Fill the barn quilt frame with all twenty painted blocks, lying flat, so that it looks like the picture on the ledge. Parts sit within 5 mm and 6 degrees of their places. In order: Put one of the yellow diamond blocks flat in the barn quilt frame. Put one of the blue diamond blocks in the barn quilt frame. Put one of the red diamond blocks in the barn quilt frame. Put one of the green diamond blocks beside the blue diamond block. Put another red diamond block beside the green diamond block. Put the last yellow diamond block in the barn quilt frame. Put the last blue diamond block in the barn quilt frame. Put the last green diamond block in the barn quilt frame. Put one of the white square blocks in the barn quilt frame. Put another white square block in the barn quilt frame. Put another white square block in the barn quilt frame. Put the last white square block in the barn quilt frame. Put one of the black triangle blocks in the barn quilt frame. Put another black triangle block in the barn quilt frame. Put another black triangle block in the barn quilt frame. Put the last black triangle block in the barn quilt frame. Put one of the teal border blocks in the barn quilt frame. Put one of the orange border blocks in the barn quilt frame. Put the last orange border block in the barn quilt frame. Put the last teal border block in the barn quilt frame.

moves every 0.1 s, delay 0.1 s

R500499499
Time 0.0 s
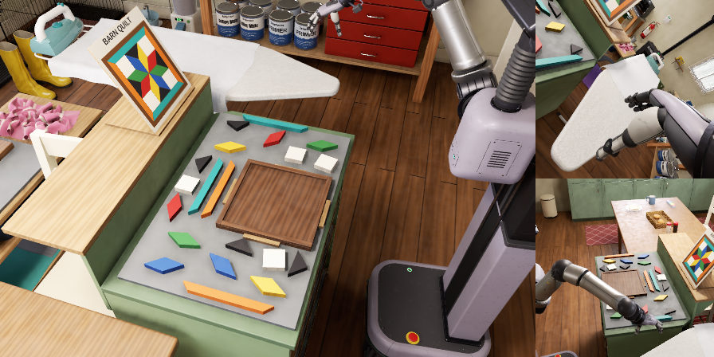C546 R545684606500600500401500517080t513490603i518589604m503590605r489590602e609624545

R500496499
R500489499e500491500
R501480499e500481500
R501472498e500474500
R501469498e501473500
R500471498e501474500
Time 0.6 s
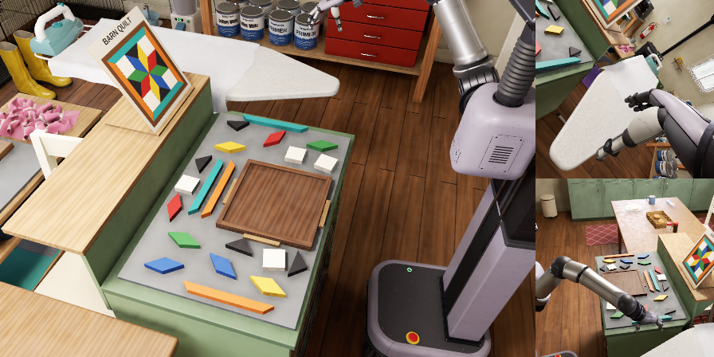C546 R545677606500600500401500517080t513490603i518589604m503590605r489590602e609617545

R500477499e500475501
R500486499e499483501
hold
hold
hold
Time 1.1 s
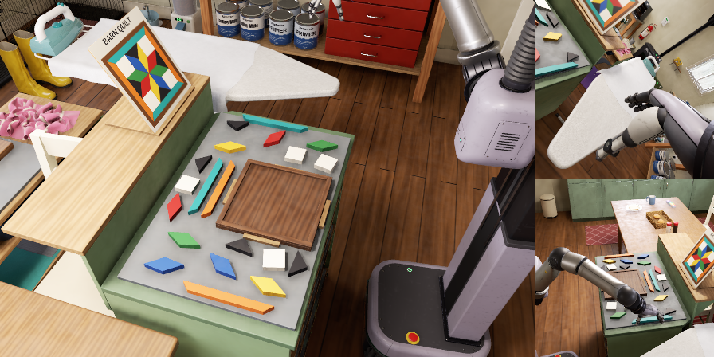C546 R545670606500600500401500517080t513490603i518589604m503590605r489590602e609610545

hold
hold
B501500503
R501499499 B502501509
B504503517
B506504524
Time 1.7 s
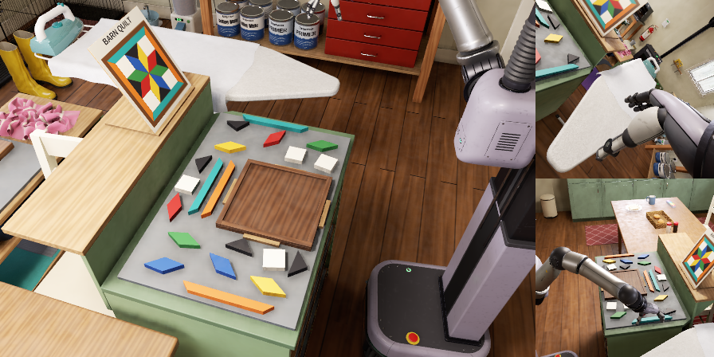C546 R541670603500600500401500514080t513490603i518589604m503590605r489590602e606610543

B508505531
B510506538
B511507545
B513507551
B514508557
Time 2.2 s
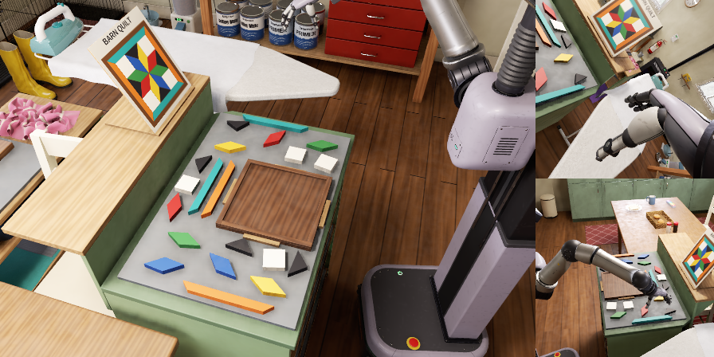C546 R517670582500600500400500499080t513490603i518589604m503590605r489590602e591610533

B515510563
B516511567
B518511571
B519512575
B519513579
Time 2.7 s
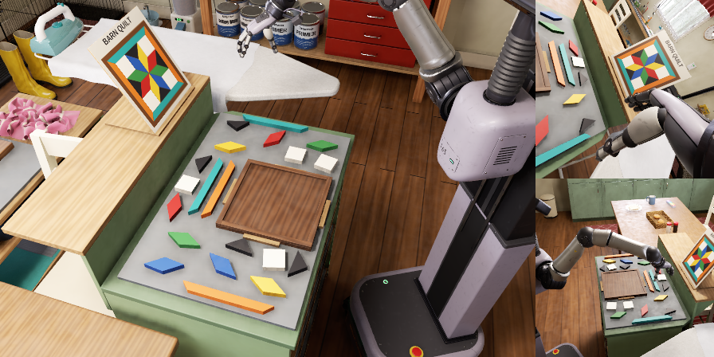C546 R484670540500600500403500474080t513490603i518589604m503590605r489590602e568610511

B520513582
B521513584
B521514585
B521514585
B521514586
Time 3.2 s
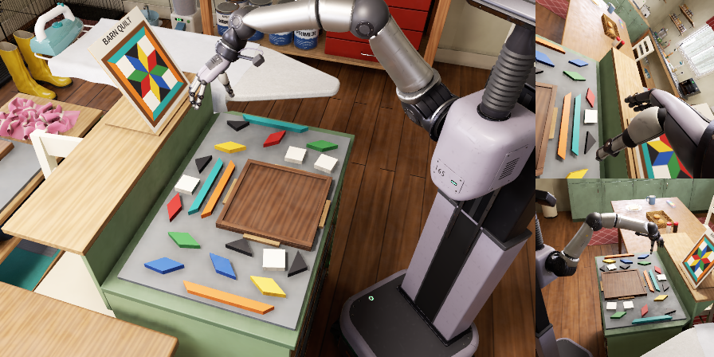C546 R460670478500600500416500446080t513490603i518589604m503590605r489590602e549610476

B520514585
B520514584
B520513582
B520512580
B519512577
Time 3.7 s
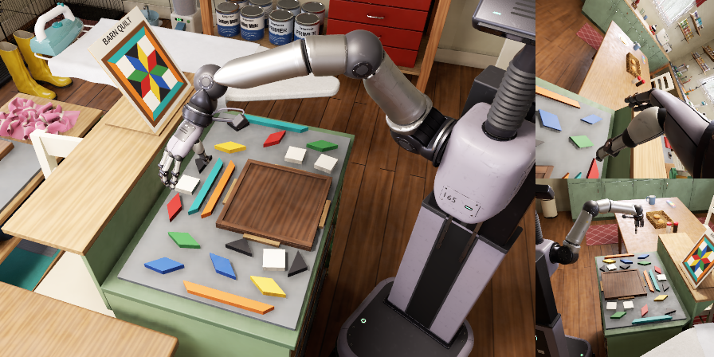C546 R457670413500600500437500423080t513490603i518589604m503590605r489590602e542610438

B518512573
B517511569
B515510564
B514509559
B513508553
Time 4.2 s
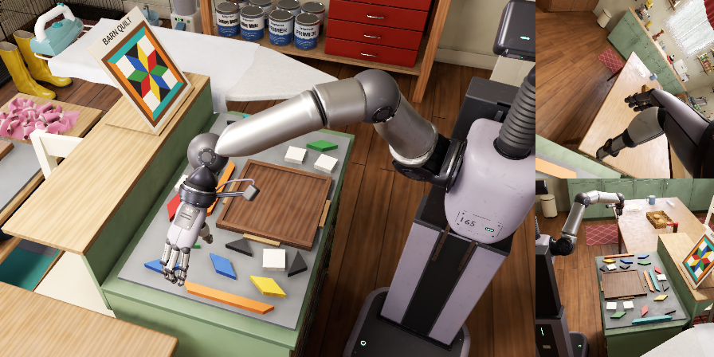C546 R468670361500600500458500409080t513490603i518589604m503590605r489590602e544610407

B512507547
B510506541
B509505534
B507504527
B505503519
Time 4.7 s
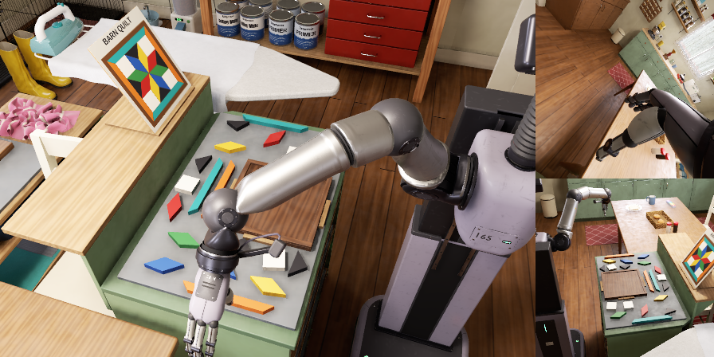C546 R481670333500600500471500404080t513490603i518589604m503590605r489590602e549610390

B503502512
B501500505
B500492501
B500482499
B500477499
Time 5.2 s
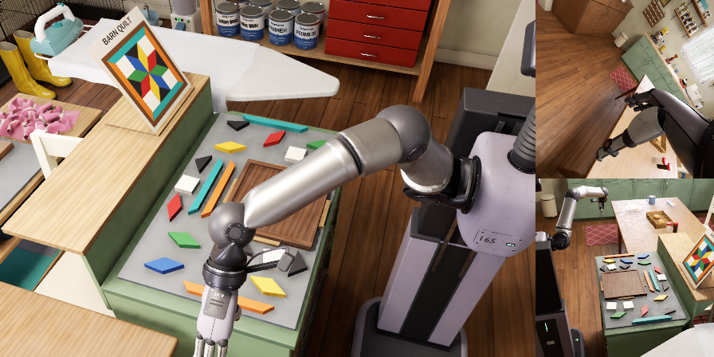C546 R481669330500600500473500404080t513490603i518589604m503590605r489590602e547611388

B500483500
hold
hold
hold
hold
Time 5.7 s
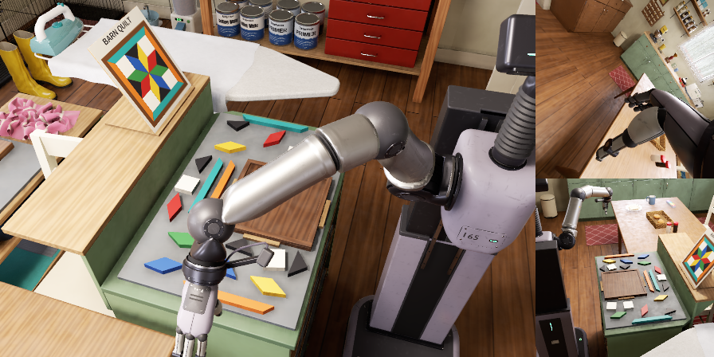C546 R477669331500600500473500404080t513490603i518589604m503590605r489590602e543610389

hold
hold
hold
hold
hold
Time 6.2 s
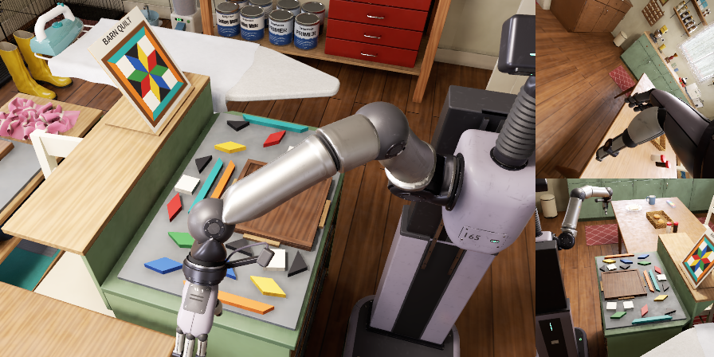C546 R476670332500600500473500404080t513490603i518589604m503590605r489590602e543610389

hold
hold
Rm500499500
Ri498500500m500484499r500491501
Ri496500500m500463488r500464495
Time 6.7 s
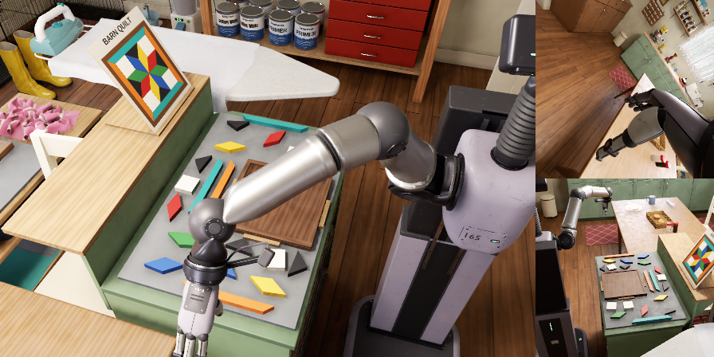C546 R476670332500600500473500404080t513490603i517589604m503586605r489588602e543610389

Ri496500500m501453468r502446473
Ri497500500m502464463r502456456
Rm501484473r502480460
Rm501496488
Rm500499494
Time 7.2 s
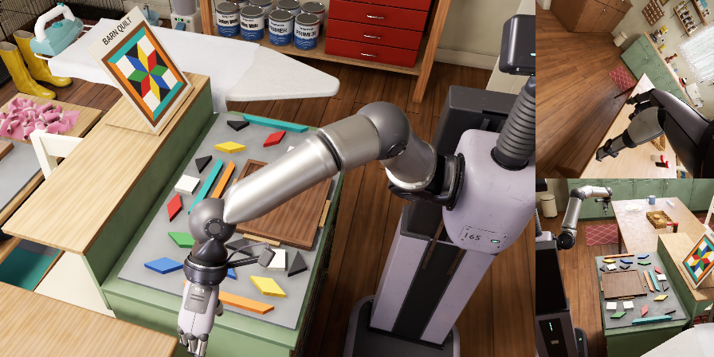C546 R476670332500600500473500404061t513489603i513589604m505537567r491534558e543610389

Rt500501500m500500496r500500498
R498502501t500509501i500492501m500500497r500500499
R494507502500502500500t500513501i500489501
R489513508500505500500t500508501i500490501
R485519517500508500500t500506500i500494500
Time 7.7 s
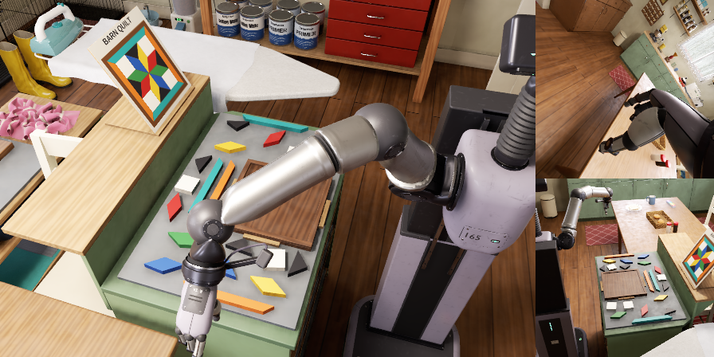C546 R474672332500600500471500404045t513500604i513578605m505537562r491534556e542611389

R486523531500512500500t500505500i500495500
R489526543500516500500t500517500i500484500m500500498r500500498
R494526552500518501500t500506500i500494500m500500499r500500499
R499524557500520501500t500498500i500503500m500500501e506487522
R503522560500521500500m500500501r500500501e508486524
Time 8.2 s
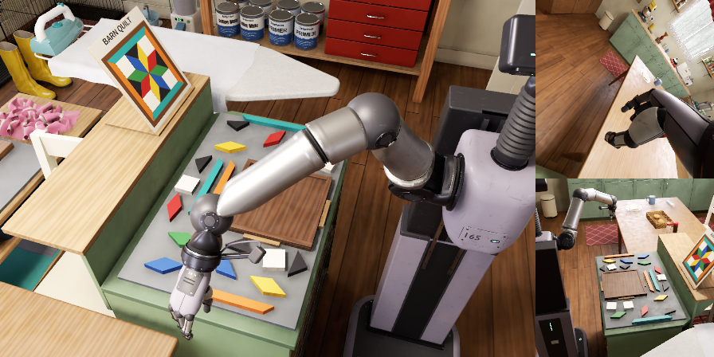C546 R468683350500600500450500413031t513510605i513569605m505537562r491534555e541608396

R506521561500521500500e509487523
R508520561501521500500e510489517
R509519561501521500500e511491509
R510517562501522500500e511493502
R510516562501522500500e510495499
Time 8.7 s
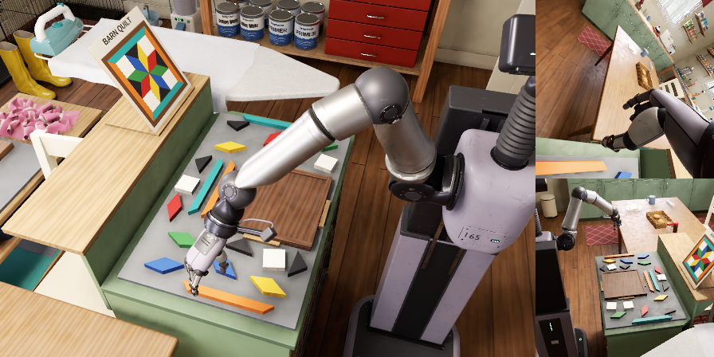C546 R471692377500600499425500433038t513505605i513574605m505537562r491534556e545603404

R510516562501523500500e507498494
R510515562500523500500e504502488
R510515562500523500500e500506480
R510513562500524500500e495512473
R509512562501524500500e489516471
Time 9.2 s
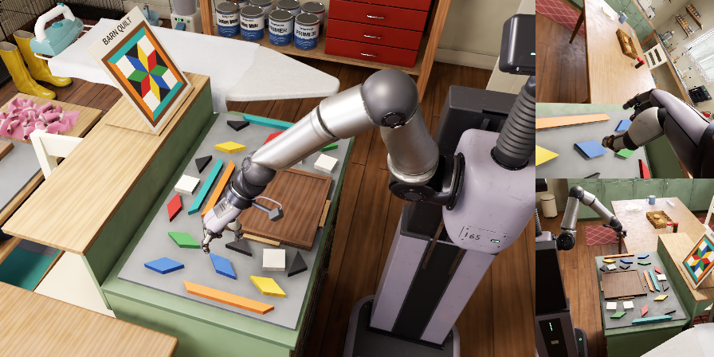C546 R475699404500600499407500463038t513505605i513574605m505537562r491534556e547604398

R508511562501525500500e485515482
R506510557501524500500
R505509550501522500500
R504506540501517500500
R503503529501513500500
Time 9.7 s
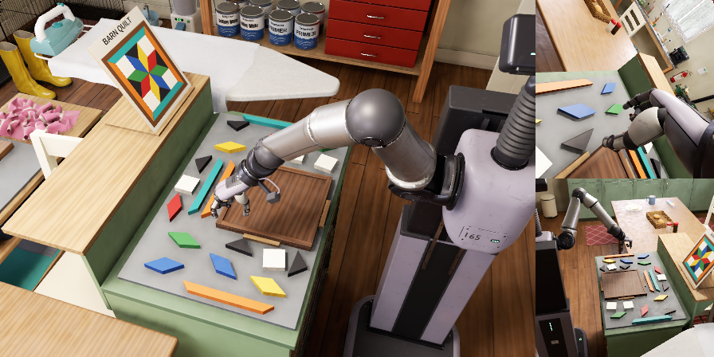C546 R477703428500600500400500496038t513505605i513574605m505537562r491534556e541609395

R502502518500508500500
R501501510500505501500
R501500505500503501500
hold
hold
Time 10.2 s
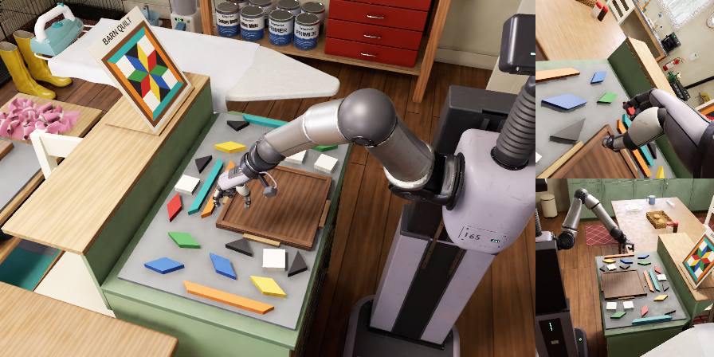C546 R477704433500600500400500504038t513505605i513574605m505537562r491534556e539610396

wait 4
R502499499
hold
hold
R501499500
hold
hold
B495497500
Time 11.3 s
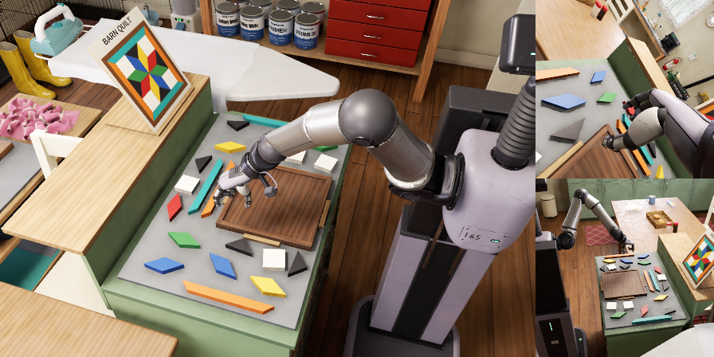C546 R477704433500600500400500504038t513505605i513574605m505537562r491534556e539610396

B484490500
B471483500
B463478500
B464478501
R501499500 B473483501
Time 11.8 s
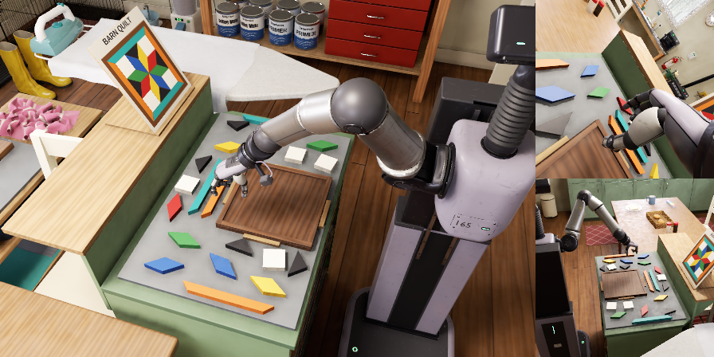C546 R473704447500600500400500504038t513505605i513574605m505537562r491534556e534610412

hold
R503498492501500500500
R503498493
hold
hold
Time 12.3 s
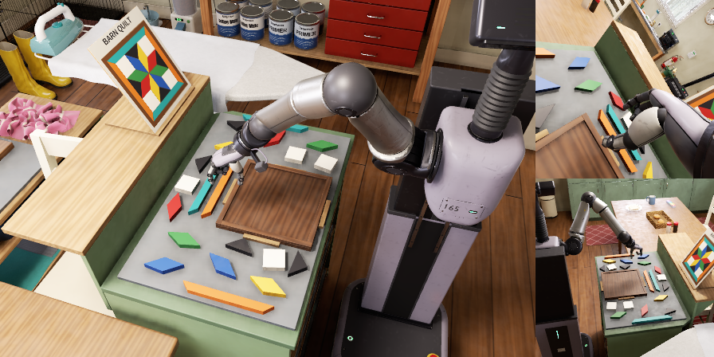C546 R472704451500600500400500504038t513505605i513574605m505537562r491534556e534609415

hold
hold
hold
R501499506500503500500
R500500516500507500500
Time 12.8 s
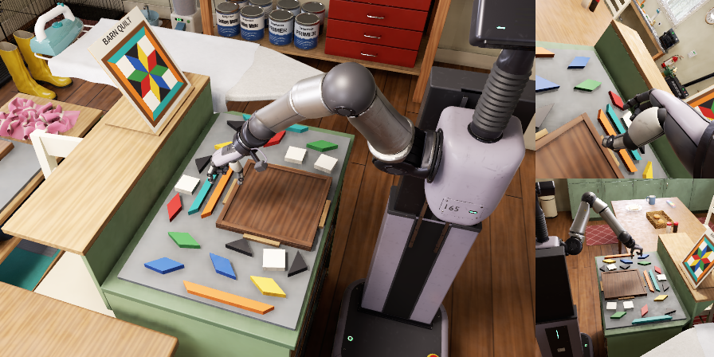C546 R472704452500600500400500504038t513505605i513574605m505537562r491534556e534609416

R499500528500513500500
R499499537500517500500
R499499547500522500500
R499499554500526500500e482510512
R499499559501528500500e477516510
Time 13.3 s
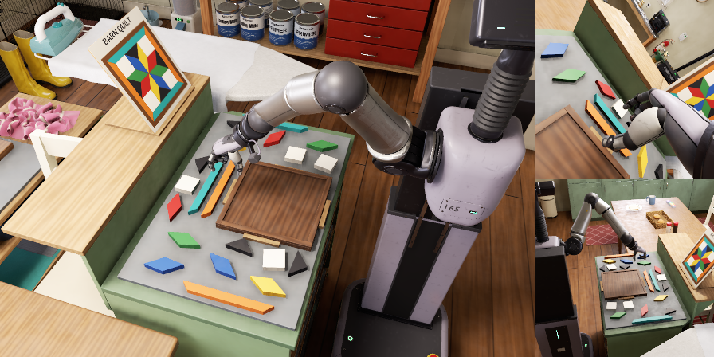C546 R471704466500600499404500527038t513505605i513574605m505537562r491534556e528611420

R499499561501529500500e477517512
R498499561501529501500
R498500561501529501500
R498502561501529501500
R499506560501528500500
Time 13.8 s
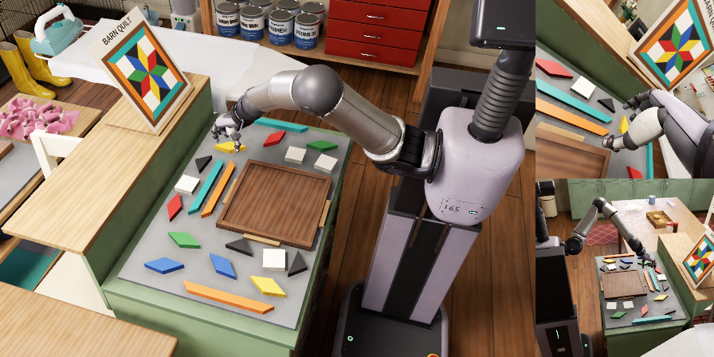C546 R470704493500600500424500565038t513505605i513574605m505537562r491534556e518619428

R498512558500528500500
R498519556500527500500
R499528550501524501500
R500535542501520501500
R500537529501514501500
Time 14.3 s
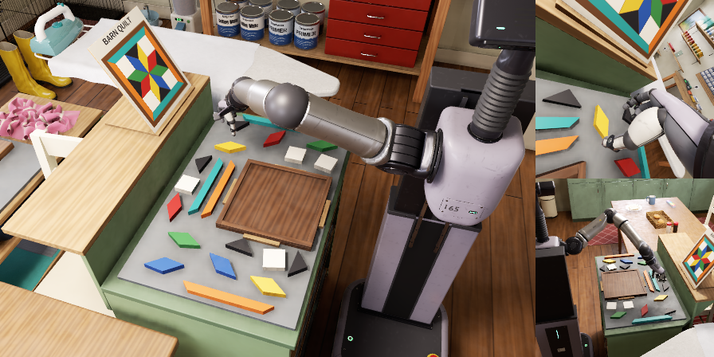C546 R468712517500600500454500589038t513505605i513574605m505537562r491534556e506637437

R500535517500509501500
R501527508
R501520503500502500500
R501512501
R501507500501501500500
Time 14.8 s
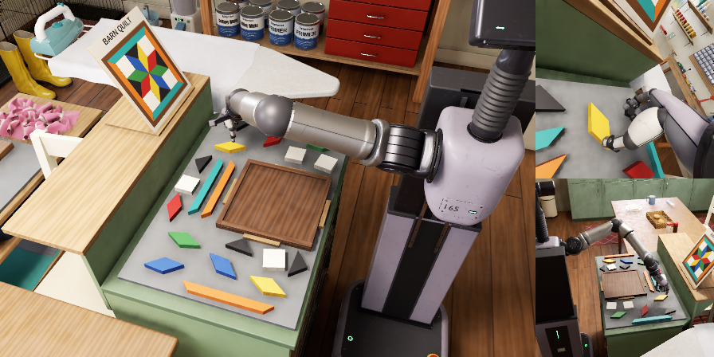C546 R468725524500600500465500594038t513505605i513574605m505537562r491534556e503646443

R500503499
hold
hold
hold
R501504499
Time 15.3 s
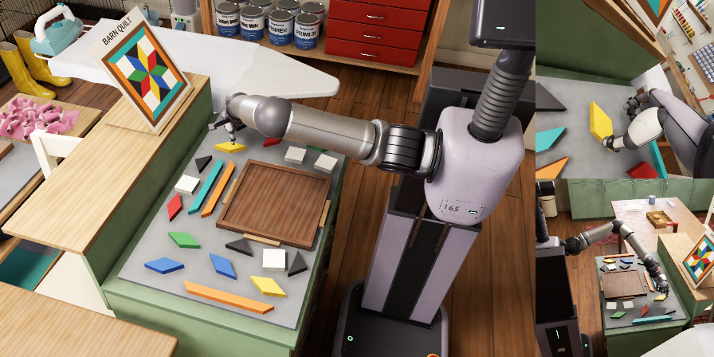C546 R468727524500600500465500594038t513505605i513574605m505537562r491534556e503646443

R500510498
R500515498
R500517498
R501516499
R501513499
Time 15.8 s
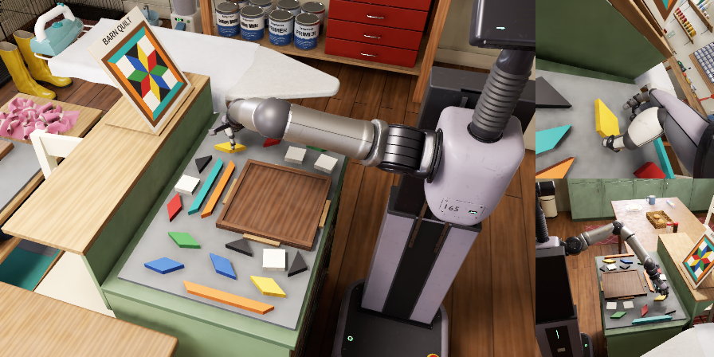C546 R468733524500600500465500594038t513505605i513574605m505537562r491534556e503648445

R501509499
R501505499
R501502499
hold
hold
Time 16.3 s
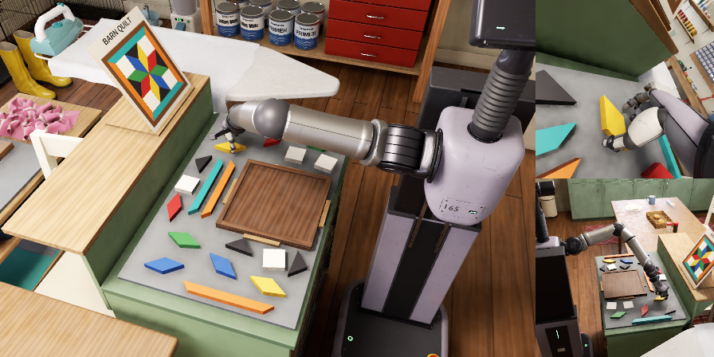C546 R468736524500600500465500594038t513505605i513574605m505537562r491534556e502650446

hold
R501500499
hold
R501501499
R501501500
R501502499
hold
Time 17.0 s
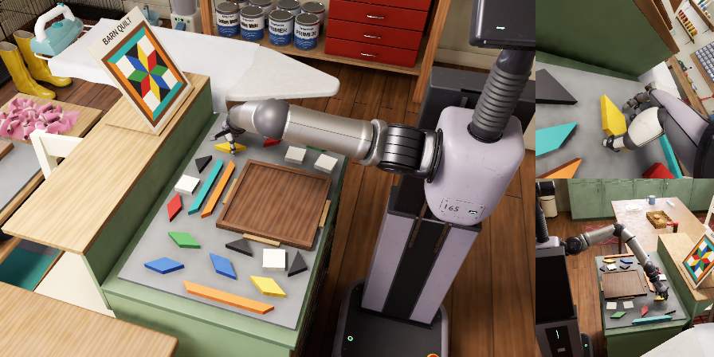C546 R468736524500600500465500594038t513505605i513574605m505537562r491534556e502650446

R501501499
R501501500
R501502500
R501502499
hold
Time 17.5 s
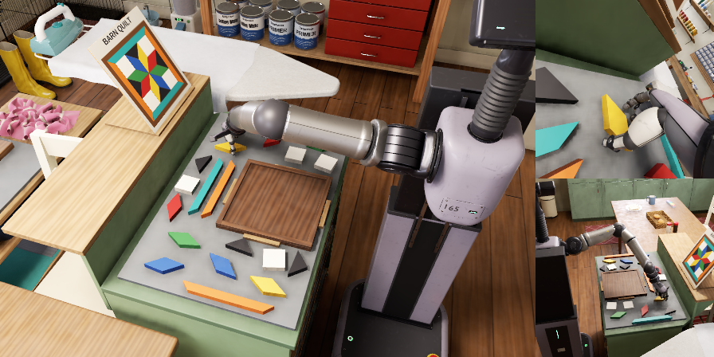C546 R468738524500600500465500594038t513505605i513574605m505537562r491534556e502651447

R501501499
R502501499
R501502499
hold
R501501499
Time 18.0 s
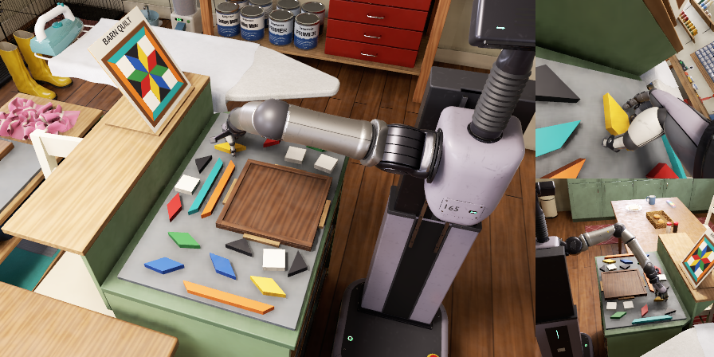C546 R468739524500600500465500594038t513505605i513574605m505537562r491534556e502651447

R501501500
R501502499
R501502499
R502502499
R501499499
hold
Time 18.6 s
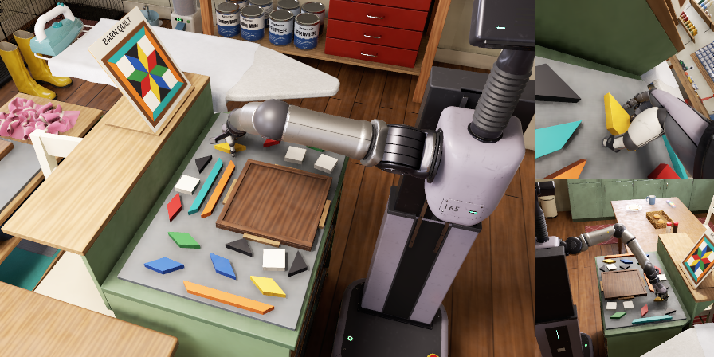C546 R468739524500600500465500594038t513505605i513574605m505537562r491534556e502651447

hold
hold
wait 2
R502498499
R502497499
hold
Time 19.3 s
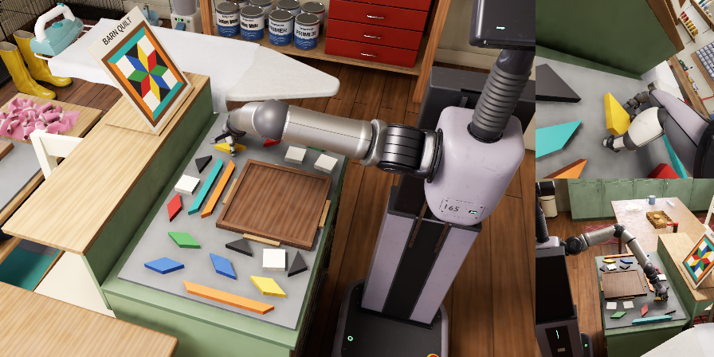C546 R468739524500600500465500594038t513505605i513574605m505537562r491534556e502651447

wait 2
Rt500504500i500496500
Rt500511500i500488500
Rt500511500i500488500
Rt500510500i500490500
Rt500502500
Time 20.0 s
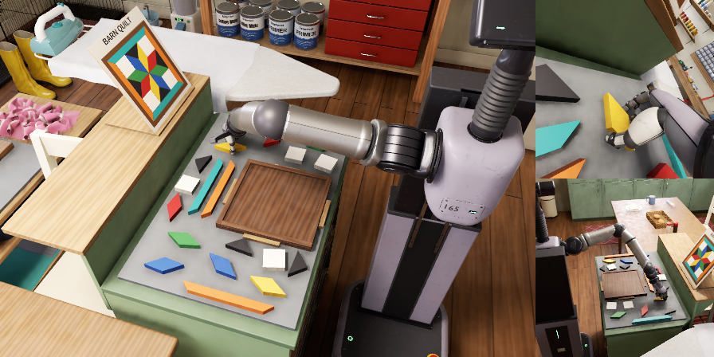C546 R468738524500600500465500594024t513514605i513564605m505537562r491534556e502651447

hold
Rt501506499i501491498m500500498r500500498
Rt501513498i501486497m500500497
R501498499t501514497i501486496r500500497
R501493499t501517496i502484496m500500497
R501485499r500500498
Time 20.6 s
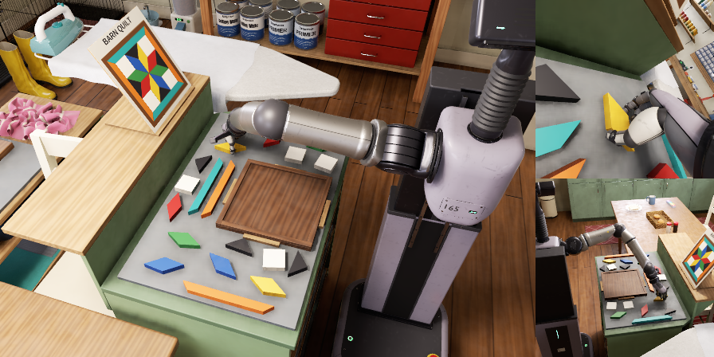C546 R468738524500600500465500594021t513514605i513561605m505537559r491534553e502651447

R502476498500501500500m500500497r500500498
R504470495500502500500r500500498
R512473479500508500500
R520480462499514500500t501516497m500500498r500501498
R527489448499519500500
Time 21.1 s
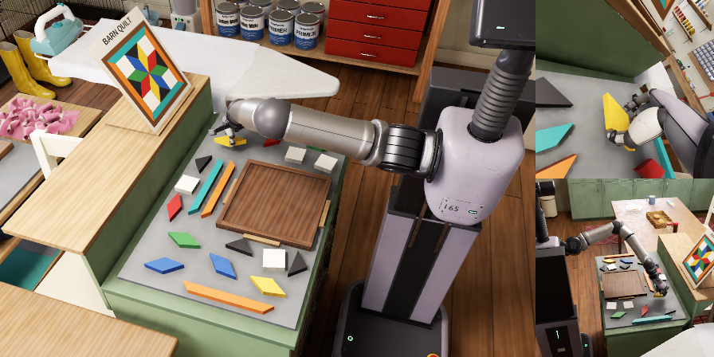C546 R470729520500600500470500595021t513515604i514561605m505537556r491534550e503645437

R530495443500521500500
R532499442500522500500m500501498r500501498
R533501442500522499500
R533501442499522499500
R532501443500521499500
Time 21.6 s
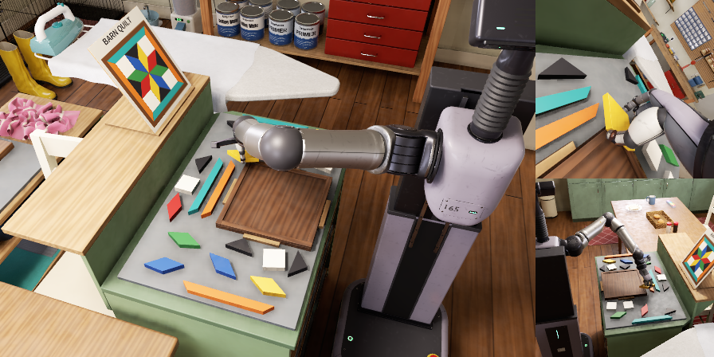C546 R482727496499600500501500600022t513515604i514561605m505538553r491535548e509647409

R529500449500520499500
R526501456500517499500
R520501467499513499500
R514502476499509500500
R508502485499506500500
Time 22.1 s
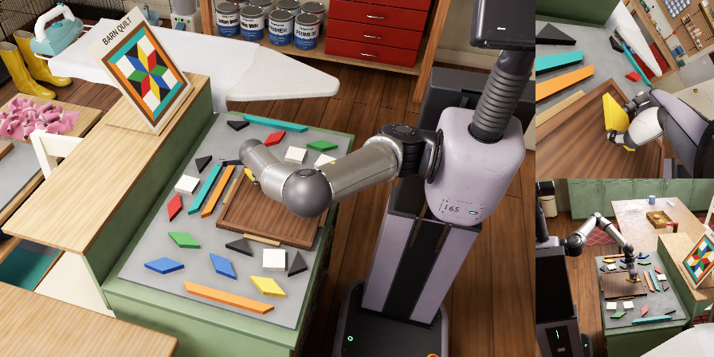C546 R493727477500600500526500597022t513515604i514561605m505538553r491536547e520653392

R505502492
hold
hold
hold
R501503500
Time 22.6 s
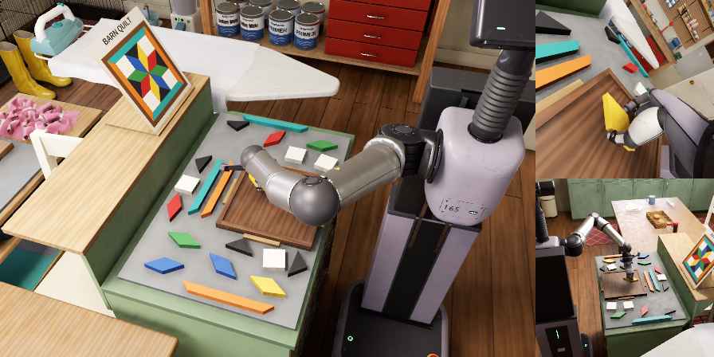C546 R494728474500600500530501596022t513515604i514561605m505538553r491536547e521654390

R501507499
R501512499501500501500
R501514499
R501513500t502517497r500501499
R501511500
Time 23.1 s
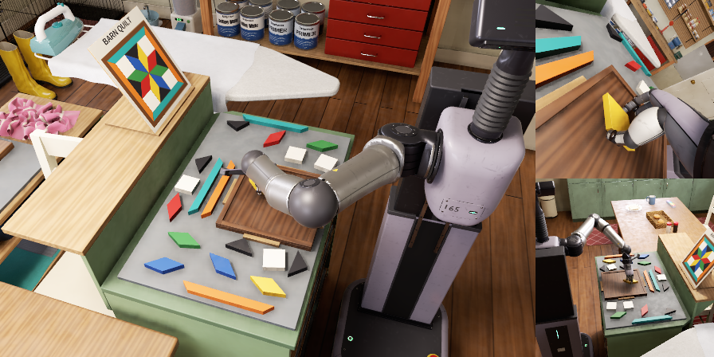C546 R495733474499600500530500596022t513515604i514561605m505538553r491536547e520656391

R501507500
R501504500
hold
R501500500
hold
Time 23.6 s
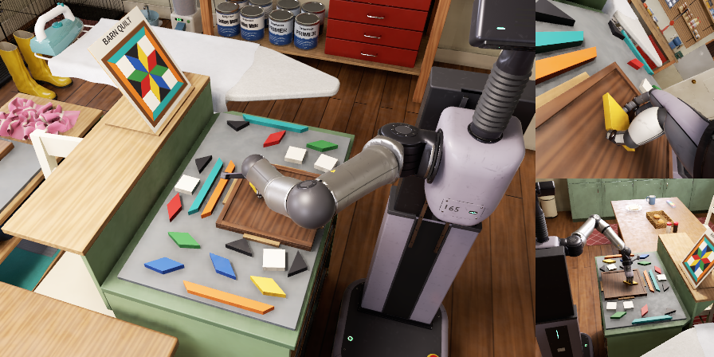C546 R495735474499600500530500596022t513515604i514561605m505538553r491537546e519657391

hold
Rt501508499i500492499
Rt500499500i500499500
Rt500498500i500501500
Rt500497500i501502500
Rt500497500i500504500
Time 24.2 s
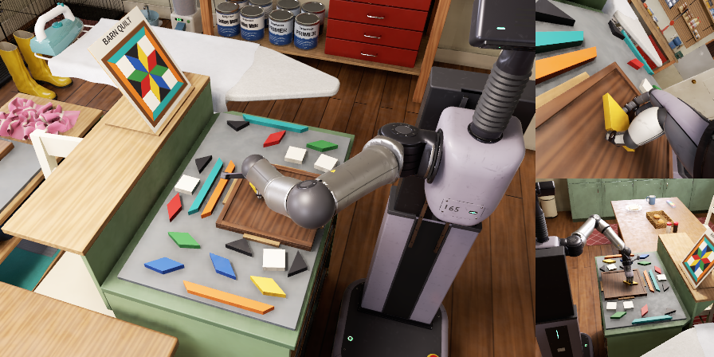C546 R495735474499600500530500596025t513512605i513563605m505538553r491537546e519657391

Rt500496500i500506500m500499502r500499502
Rt500498500m500499505r500499504
Rm500499506r500499504
Rm500499506r500499505
Rm500500504r500499504
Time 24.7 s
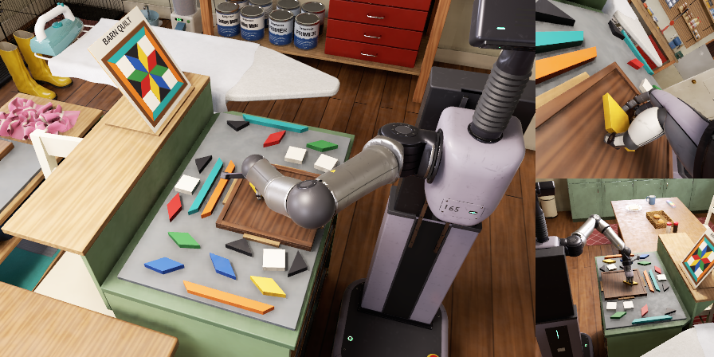C546 R495735474499600500529500596030t513509605i513568605m505536559r491535551e519657391

Rm500500503r500499504
Ri499501500
hold
hold
R501493500t500499500i500502500
R500486499e504497496
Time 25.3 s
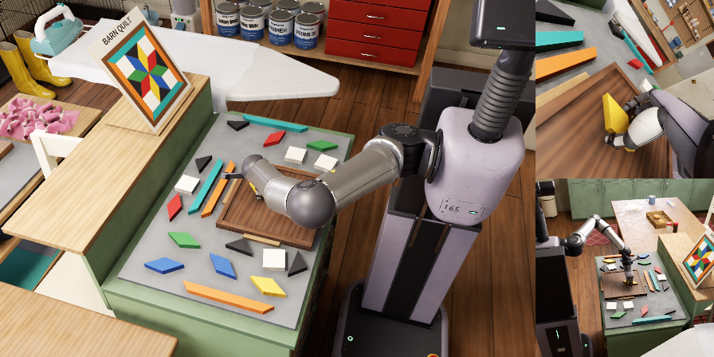C546 R495735474499600500529500596031t513509605i512569605m505536562r491534555e519656391

R495479494500499500500i500501500e508495492
R488476487500496500500e511495490
R475480473500492500500e515499486
R463487462500488500500e516503485
R455494454500485500500e515507486
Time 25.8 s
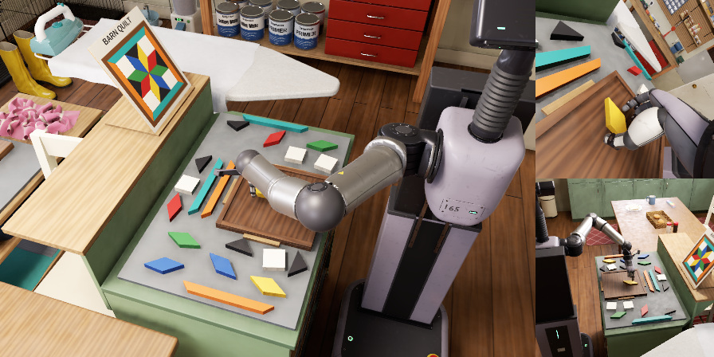C546 R487727467499600500522500598032t513509605i512571605m505536562r491534555e525655386

R452498451500484500500e512508489
R451499450500484500500e508510492
R451499450500485500500e503510496
R452499451499485500500e501510498
R452499451499484500500
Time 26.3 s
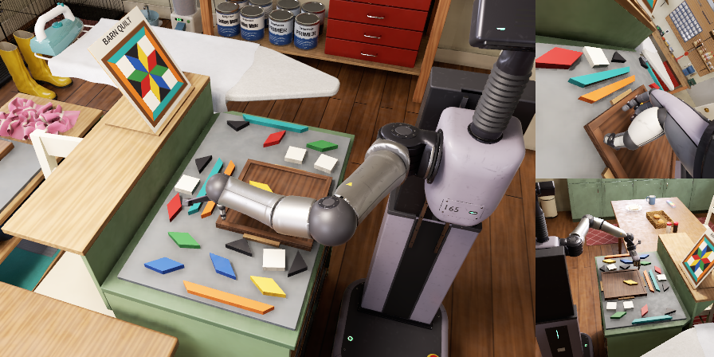C546 R466726445500600500499500600032t513509605i512571605m505536562r491534555e528659383

R452499451499484500500
R451499451500484500500
R451499451500484501500
R453499452500485501500
R458501457499486501500
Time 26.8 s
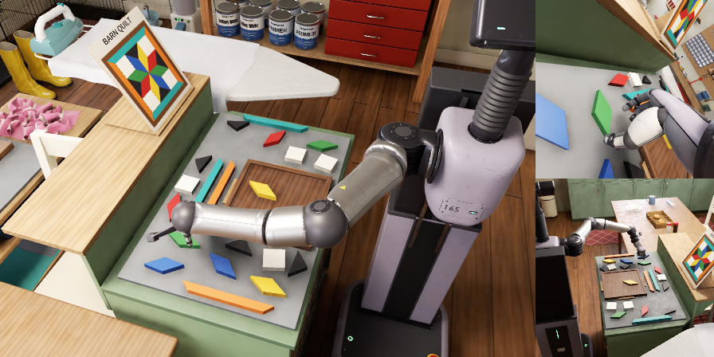C546 R444726423500600500475500597032t513509605i512571605m505536562r491534555e524664386

R465503464499489500500
R475506475499492500500
R485508485500495500500
R493507492500497501500
R497505496
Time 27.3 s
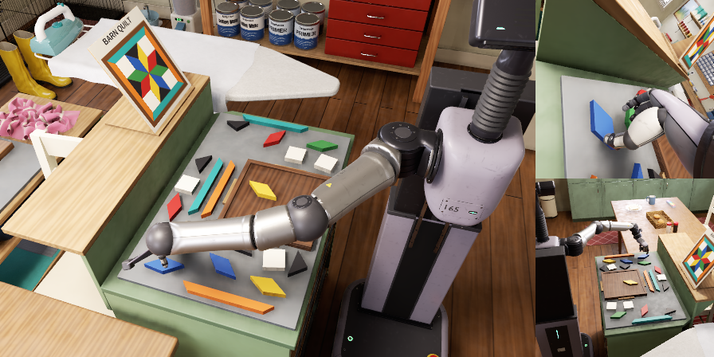C546 R434729413500600500464500593032t513509605i512571605m505536562r491534555e517669393

hold
hold
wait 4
R502499501
hold
hold
